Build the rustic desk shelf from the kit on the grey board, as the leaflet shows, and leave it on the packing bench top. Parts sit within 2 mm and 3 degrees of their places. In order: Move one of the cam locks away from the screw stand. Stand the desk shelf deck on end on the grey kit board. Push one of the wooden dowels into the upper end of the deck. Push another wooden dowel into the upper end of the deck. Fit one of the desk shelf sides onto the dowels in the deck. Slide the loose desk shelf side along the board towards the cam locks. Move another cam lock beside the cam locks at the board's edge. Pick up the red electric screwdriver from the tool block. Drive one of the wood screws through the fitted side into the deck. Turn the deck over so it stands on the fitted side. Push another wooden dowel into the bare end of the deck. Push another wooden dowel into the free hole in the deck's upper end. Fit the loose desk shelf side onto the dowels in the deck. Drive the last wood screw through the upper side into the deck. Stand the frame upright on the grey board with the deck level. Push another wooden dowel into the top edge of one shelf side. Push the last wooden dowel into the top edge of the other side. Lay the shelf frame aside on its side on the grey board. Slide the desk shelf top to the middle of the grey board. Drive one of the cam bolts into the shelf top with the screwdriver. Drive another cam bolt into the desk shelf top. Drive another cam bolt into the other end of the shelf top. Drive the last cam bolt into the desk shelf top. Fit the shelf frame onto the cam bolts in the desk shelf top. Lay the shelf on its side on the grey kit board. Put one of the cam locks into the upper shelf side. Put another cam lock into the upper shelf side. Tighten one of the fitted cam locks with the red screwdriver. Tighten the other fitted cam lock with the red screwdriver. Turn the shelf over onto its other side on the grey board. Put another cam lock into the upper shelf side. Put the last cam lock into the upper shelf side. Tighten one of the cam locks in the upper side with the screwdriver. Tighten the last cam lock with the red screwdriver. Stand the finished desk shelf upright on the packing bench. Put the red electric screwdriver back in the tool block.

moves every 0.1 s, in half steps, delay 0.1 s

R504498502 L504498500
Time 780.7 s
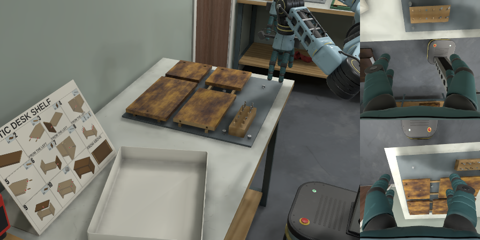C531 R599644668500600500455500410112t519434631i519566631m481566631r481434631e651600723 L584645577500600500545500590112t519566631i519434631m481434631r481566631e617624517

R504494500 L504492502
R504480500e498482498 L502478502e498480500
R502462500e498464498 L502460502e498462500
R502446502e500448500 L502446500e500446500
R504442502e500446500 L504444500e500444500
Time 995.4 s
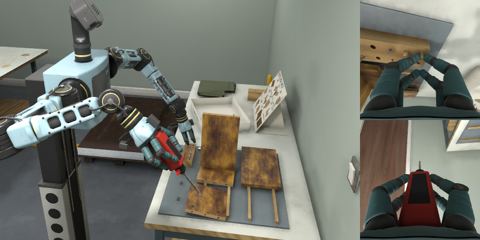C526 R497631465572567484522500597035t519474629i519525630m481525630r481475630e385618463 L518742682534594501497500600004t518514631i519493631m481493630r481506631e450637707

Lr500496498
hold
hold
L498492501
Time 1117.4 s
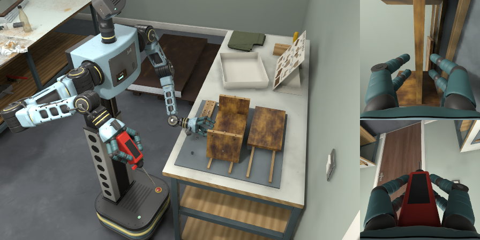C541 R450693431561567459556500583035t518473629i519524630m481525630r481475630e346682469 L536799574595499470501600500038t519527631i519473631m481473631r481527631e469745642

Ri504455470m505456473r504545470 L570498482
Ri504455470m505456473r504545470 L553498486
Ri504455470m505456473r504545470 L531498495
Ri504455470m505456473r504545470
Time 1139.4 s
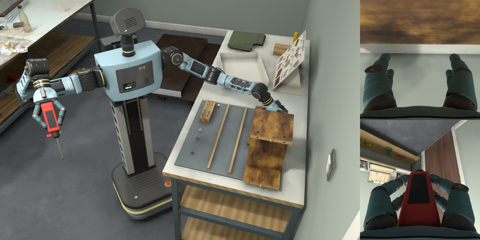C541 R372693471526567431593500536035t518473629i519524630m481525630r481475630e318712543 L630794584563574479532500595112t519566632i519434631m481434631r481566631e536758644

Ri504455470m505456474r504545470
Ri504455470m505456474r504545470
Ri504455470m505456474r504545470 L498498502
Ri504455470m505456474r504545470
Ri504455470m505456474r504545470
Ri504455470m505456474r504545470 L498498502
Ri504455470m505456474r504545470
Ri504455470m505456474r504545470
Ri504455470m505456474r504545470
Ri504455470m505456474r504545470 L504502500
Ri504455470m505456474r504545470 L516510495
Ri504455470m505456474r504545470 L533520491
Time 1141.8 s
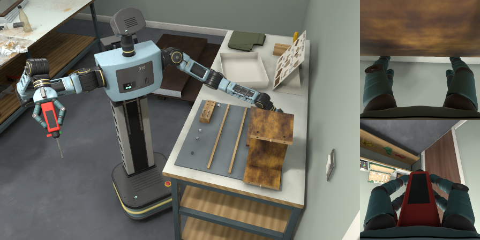C541 R372693471526567431593500536035t518473629i519524630m481525630r481475630e318712543 L633808584565574486521500598112t518566631i519434631m481434631r481566631e535761638

Ri504455470m505456474r504545470 L407500504
Ri504455470m505456474r504545470 L406500500
Ri504455470m505456474r504545470 L406500498
Ri504455470m505456474r504545470 L406500498
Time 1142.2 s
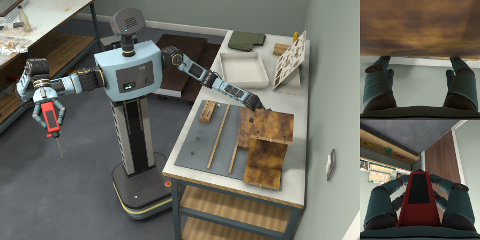C541 R372693471526567431593500536035t518473629i519524630m481525630r481475630e318712543 L618807585566574489516500599112t518566631i519434631m481434631r481566631e529766648

Ri504455470m505456474r504545470 L406500498
Ri504455470m505456474r504545470 L406500496500502502500t500500501
Ri504455470m505456474r504545470 L407500490500506502500
Ri504455470m505456474r504545470 L411500486500512500500
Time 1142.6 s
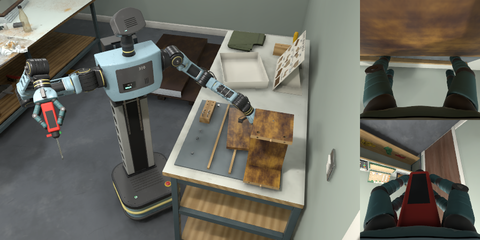C541 R372693471526567431593500536035t518473629i519524630m481525630r481475630e318712543 L602807584566574489517500599112t518566631i519434631m481434631r481566631e523769655

Ri504455470m505456474r504545470 L417502481500520500500t501500500
Ri504455470m505456474r504545470 L429502480500522500500e476508524
Ri504455470m505456474r504545470 L443502481500520502500
Ri504455470m505456474r504545470 L461500485500516502500t501499500i500499499
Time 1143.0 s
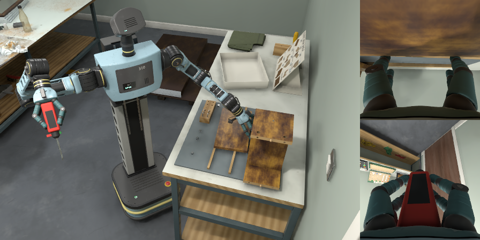C541 R372693471526567431593500536035t518473629i519524630m481525630r481475630e318712543 L589807580565574482527499596112t519567631i519434631m481434631r481566631e519770659

Ri504455470m505456474r504545470 L477500492
Ri504455470m505456474r504545470
Ri504455470m505456474r504545470
Ri504455470m505456474r504545470 Lt500499500
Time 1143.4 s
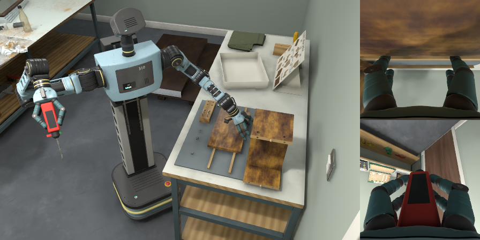C541 R372693471526567431593500536035t518473629i519524630m481525630r481475630e318712543 L585807579563574479532500595112t519566631i519434631m481434631r481566631e518770660

Ri504455470m505456474r504545470 L500500502
Ri504455470m505456474r504545470 L504490500t500489500i500511500m500511500r500489500
Ri504455470m505456474r504545470 L510468499t500488500i500513500m500512500r500488500
Ri504455470m505456474r504545470 L511446513t500489500i500513501m500511500r500489500
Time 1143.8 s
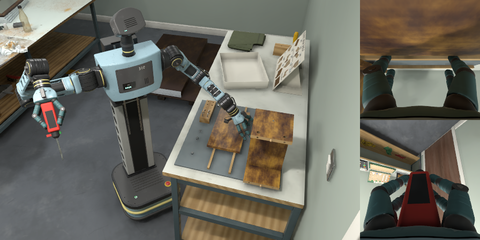C541 R372693471526567431593500536035t518473629i519524630m481525630r481475630e318712543 L585806579563575479532500595099t519557631i519442631m481442632r481558632e519770660

Ri504455470m505456474r504545470 L502434544500504502500t500489500i500512500m500510500r500489500
Ri504455470m505456474r504545470 L487440581501508506500t500489500i500512500m500511500r500489500
Ri504455470m505456474r504545470 L477452610503510508500t500489500i500511500m500510500r500489500
Ri504455470m505456474r504545470 L471464626505510510500t500489500i500511500m500510500r500489500
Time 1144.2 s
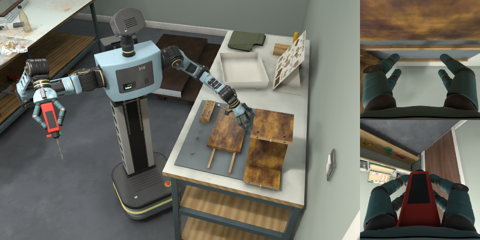C541 R372693471527567431593500536035t518473629i519524630m481525630r481475630e318712543 L584796589560576477535500593072t519543631i519456631m481454632r481546631e517766669

Ri504455470m505456474r504545470 L471472630505510510500t500489500i500512500m500510500r500489500
Ri504455470m505456474r504545470 L473476628505510508500t500488500i500512500m500511500r500489500
Ri504455470m505456474r504545470 L476478620505510508500t500488500i500512500m500511500r500488500
Ri504455470m505456474r504545470 L479480609503508506500t500495500i500511500m500512500r500488500e420484545
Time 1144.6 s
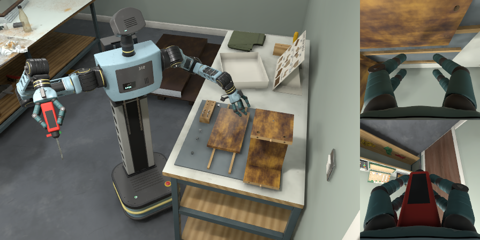C541 R372693471527567431593500536035t518473629i519524630m481525630r481475630e318712543 L579791610554580475542500591044t519529631i519469631m481466632r481533632e504761683

Ri504455470m505456474r504545470 L482484591503508506500t500494500i500506500m500511500r500495500e430500524
Ri504455470m505456474r504545470 L486490565i500505499m500506499r500494499e445512507
Ri504455470m505456474r504545470 L491496537t500494499i500509498m500509498r500490498e470512499
Ri504455470m505456474r504545470 Lt500482493i500528489m500527489r500471489e488506497
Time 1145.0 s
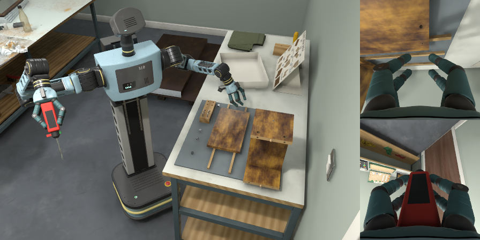C541 R372693471527567431593500536035t518473629i519524630m481525630r481475630e318712543 L577789622551582474545500589029t519523631i519477631m481476631r481524631e493761686

Ri504455470m505456474r504545470 Lt500501500i500499500m500501500r500499500
Ri504455470m505456474r504545470 Li500492502
Ri504455470m505456474r504545470 Lt500509503
Ri504455470m505456474r504545470
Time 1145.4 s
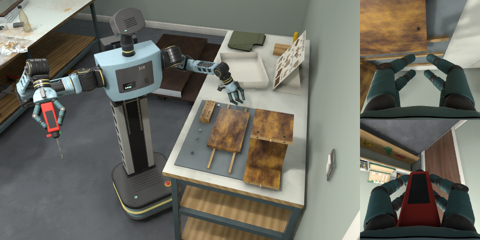C541 R372693471526567431593500536035t518473629i519524630m481525630r481475630e318712543 L577789622551582475545500589027t519522631i519480630m481480630r481520630e493762686

Ri504455470m505456474r504545470
Ri504455470m505456474r504545470 L502502502
Ri504455470m505456474r504545470
Ri504455470m505456474r504545470
Ri504455470m505456474r504545470 L500500502500500502500
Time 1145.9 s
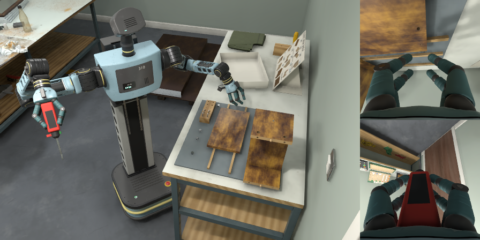C541 R372693471526567431593500536035t518473629i519524630m481525630r481475630e318712543 L577789622551582475545500589029t519523631i519477631m481478631r481522631e493762686

Ri504455470m505456474r504545470
Ri504455470m505456474r504545470
Ri504455470m505456474r504545470
Ri504455470m505456474r504545470 L500500500 B500500501
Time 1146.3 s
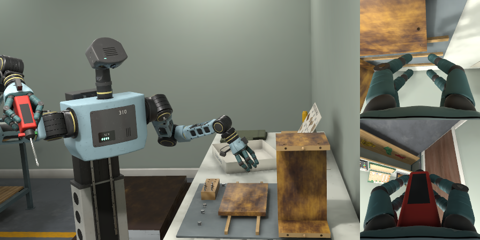C511 R382566606536567435587500549035t518473629i519524630m481525630r481475630e319585670 L564663784554583482532500595029t519523631i519477631m481478631r481522631e473635836

Ri504455470m505456474r504545470 L501500496500502500500 B500500503
Ri504455470m505456474r504545470 L502500490 B500499505
Ri504455470m505456474r504545470 L505500485500504500500 B501499508
Ri504455470m505456474r504545470 L506500481500506500500 B501498510
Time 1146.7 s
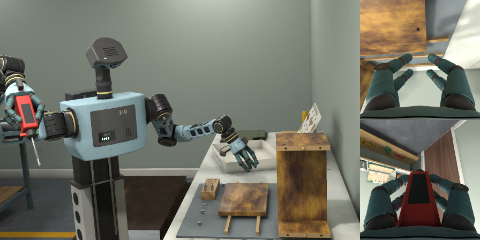C511 R384566606537567436587500550035t518473629i519524630m481525630r481475630e320585669 L564663784553583482532500595029t519523631i519477631m481478631r481522631e473635836

Ri504455470m505456474r504545470 L508500475500506500500 B501498512
Ri504455470m505456474r504545470 L509500469500508500500 B500498514
Ri504455470m505456474r504545470 L508500465498508500500 B501498516
Ri504455470m505456474r504545470 L508500463498508500500 B501497518
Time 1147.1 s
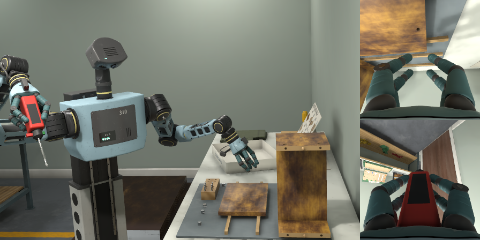C511 R390566604539567437585500553035t518473629i519524630m481525630r481475630e323585665 L564663785553583482532500595029t519523631i519477631m481478631r481522631e474635837

Ri504455470m505456474r504545470 L510500457498510500500 B501497519
Ri504455470m505456474r504545470 L511498453500510500500 B501497521
Ri504455470m505456474r504545469 L512498449500512500500 B501496522
Ri504455470m505456474r504545469 L513500450500512500500 B502496524
